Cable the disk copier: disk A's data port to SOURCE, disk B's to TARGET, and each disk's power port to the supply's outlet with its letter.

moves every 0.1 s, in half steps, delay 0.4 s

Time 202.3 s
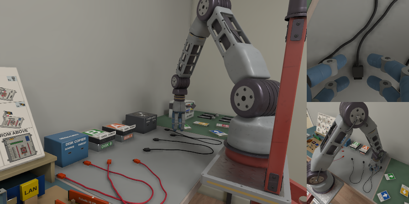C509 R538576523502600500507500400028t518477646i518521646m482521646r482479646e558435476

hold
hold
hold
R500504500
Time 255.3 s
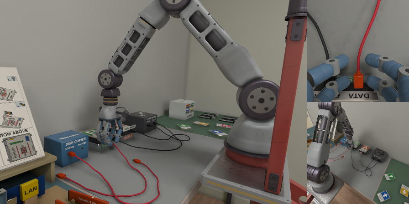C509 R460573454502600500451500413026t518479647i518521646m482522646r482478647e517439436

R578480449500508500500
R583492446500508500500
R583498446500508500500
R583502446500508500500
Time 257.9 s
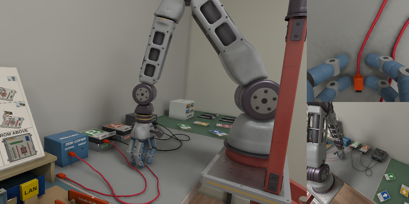C509 R495583431501600500439500421023t518480646i518519646m482518646r482481646e524431426

Rt500505500i500496500m500496500
Rt500505500i500496500m500495500r500505500
Rt500505500i500495500m500499500r500501500
Rt500505500i500495500
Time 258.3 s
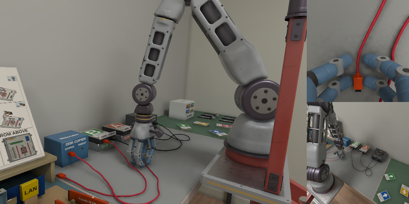C509 R494583431501600500439500421013t518486646i518515646m482515647r482484647e524431426

Rt500504500i500495500m500500499
Rt500505500i500495500
Rt500505500i500494500
Rt500506499i500494499
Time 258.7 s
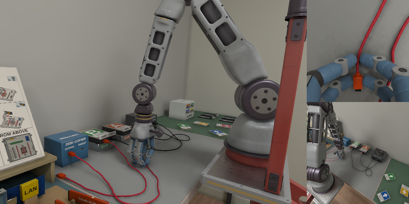C509 R494583431501600500439500421001t518492646i518510646m482514647r482485647e524431426

Ri500492499
Rt500508496i500489495m500493497r500508497
Rt500518490i500475486m500478490r500523489
R501502501t500527483i500464475m500467481r500534480
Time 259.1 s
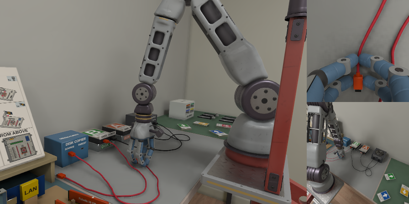C509 R494583431501600500439500421000t518494648i518508648m482515646r482485647e524431426

R501486501t500529481i500460472m500464478r500536478
R499466504500498500500
R495438517499496499500m500465479
R486422536500494497500
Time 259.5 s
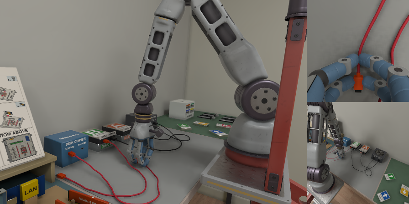C509 R494583431501600499439500421000t518496647i518507648m482513646r482488646e524431426

R477440563500494497500
R469472589497494497500
R465492602497494497500
R464496603500494497500
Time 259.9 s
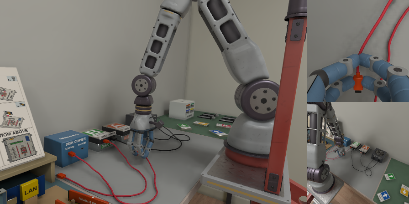C509 R494574433502600499440500420000t518497647i518507647m482512645r482488646e531427426

R465502604
R470506606501496499500
R481516603500494497500
R496524595499494499500
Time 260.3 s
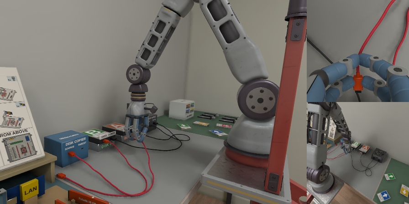C509 R487567452504600497444500417000t518497647i518507647m482512645r482488646e535426434

R507526572500496500500
R510522545501496499500
R505512521
R502504507
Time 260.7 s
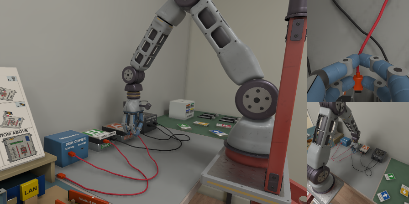C509 R482569474506600497447500415000t518497647i518507647m482512645r482488646e530432446

hold
hold
hold
R494498503500498500500
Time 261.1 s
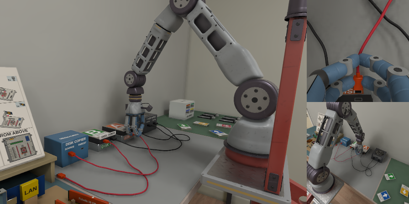C509 R484573483506600497449500414000t518497647i518507647m482512645r482488646e528436453

R489498506500494500500
R488500507
R488500507
R490502507
R492502506
R489500506
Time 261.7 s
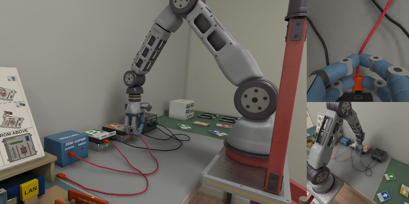C509 R483573484506600497451501413000t518497647i518507647m482512645r482488646e528437453

R485498508
R482498511
R482498511501502501500
hold
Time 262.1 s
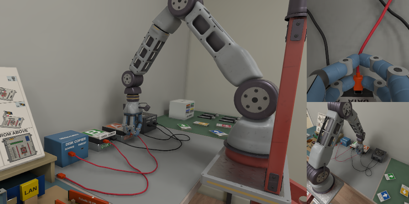C509 R481573485506600497452501413000t518497647i518507647m482512645r482488646e527438454

hold
Rt500526483
hold
hold
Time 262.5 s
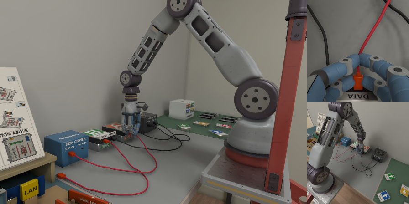C509 R479573486507600497451501413000t518497647i518507647m482512645r482488646e525439455

R494500503
R500500500
R501500499
R504500498
R504500498
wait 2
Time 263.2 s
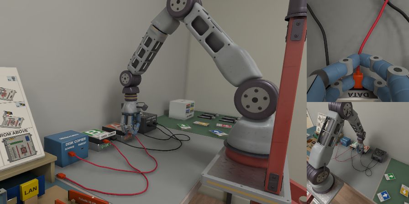C509 R479573486506600498451501413000t518498646i518507647m482512645r482488646e526439454

hold
R501500499t500522486i500465477m500469482r500532482
Rt500506494i500484489m500484492r500516492
R500500500t500487500i500507498m500503500r500497500
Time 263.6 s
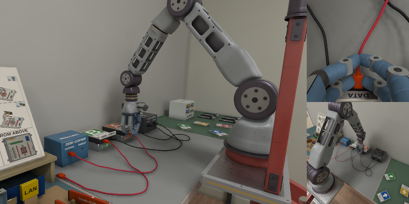C509 R479573486506600498451501413000t518498646i518507647m482512645r482488646e526439454

Rt500483500i500516500m500510501r500490501
Rt500483501m500511501r500489501
R501498499m500509501r500491501
R507484493m500503500r500497500
R512472481i500502500
